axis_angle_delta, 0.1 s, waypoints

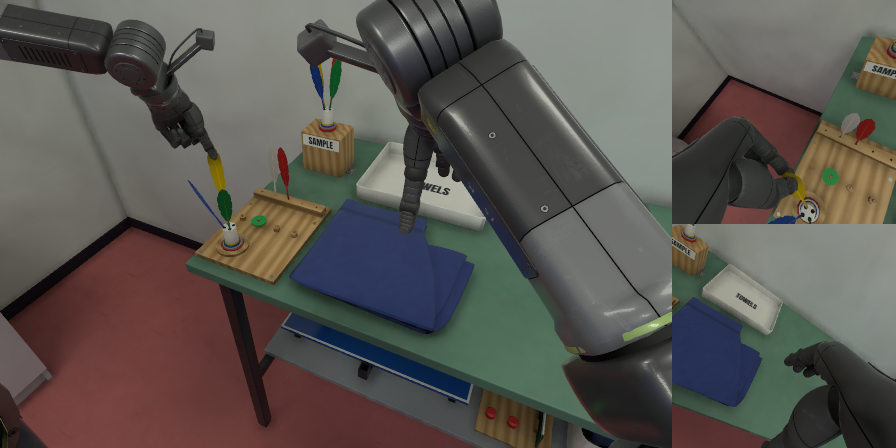R 455 -242 332, 0 0 -100, 100 0 0, 96, tips 15 -12 123, 21 106 124, 4 106 125, -13 107 122, -28 104 102. L 532 212 207, 13 -40 -91, -49 -82 29, 0, tips 15 -40 125, 16 -52 126, 7 -44 67, -10 -41 59, -22 -40 53. Base. Camera 82 -363 608, 64 42 -64, 54 -84 -1

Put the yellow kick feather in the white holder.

right position: 0.1 -0.1 0.0; rotation: -0.12 -0.99 0.05 0.1
left position: -0.3 0.0 -0.2; rotation: 0.04 0.65 0.76 0.7; gripper: 0.0; thumb: 0.1 -0.9 -0.3; index: 0.1 0.7 -0.2; middle: 0.0 0.0 0.1; ring: 0.0 0.0 0.0; little: 0.1 0.0 0.1
base: 0.0 0.1 -0.1
